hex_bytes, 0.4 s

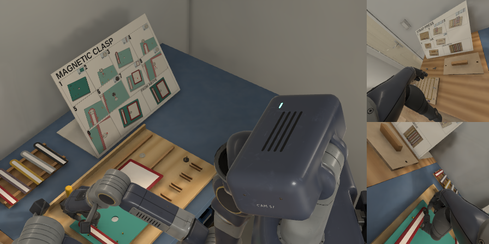R -266 1130 801, 4 99 11, -93 0 37, 5, tips 18 33 107, 18 61 108, 7 44 64, -10 42 57, -22 41 52. L -342 900 462, 0 100 0, 100 0 0, 96, tips 15 12 123, 21 -106 124, 4 -106 125, -13 -107 122, -28 -104 102. Base. Camera 1167, 0 69 73, 100 0 0

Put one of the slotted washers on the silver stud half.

7EF81C818800800800FFF800800800800800800800800800800800800800800800800800800800800800000800800800800800800800800800800800800800800800800800800
